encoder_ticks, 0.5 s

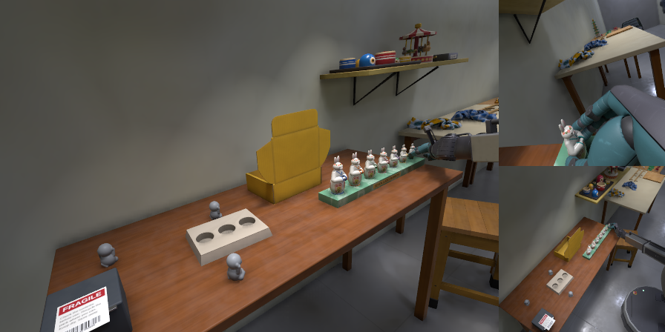R joints 44 74 194 -73 -22 150, 626 -638 55, 78 -40 -48, -44 -90 4, 26, tips 12 22 122, 24 64 123, 7 62 123, -8 29 64, -18 31 56. Torso joints 577. Base. Camera 527 562 415, 60 -73 -33, -79 -61 -10
2554,2892,194,1218,1793,3755,26,12,22,122,24,64,123,7,62,123,-8,29,64,-18,31,56,577,0,0,2048

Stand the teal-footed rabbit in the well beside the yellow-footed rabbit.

2554,2892,194,1218,1793,3755,47,14,14,121,24,78,122,6,77,123,-8,30,73,-17,31,64,577,0,0,2048
